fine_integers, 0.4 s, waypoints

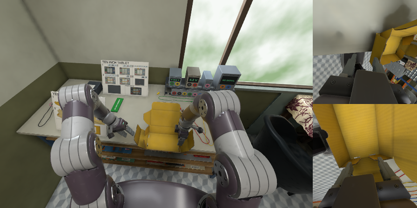R 432 -98 77, 1 5 -100, 100 -1 1, 76. L 419 223 89, 1 -50 -87, -1 -87 50, 50. Base. Camera 22 10 792, 69 7 -72, 10 -100 0
43194,-9775,7701,-22137,-21900,-701,7556,41904,22266,8856,26201,-160,161,4993,0,0,0

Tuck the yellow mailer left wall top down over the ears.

42924,-9847,6946,-22148,-21893,-699,7590,41968,19739,4089,26721,-176,192,4993,-15,-4,2
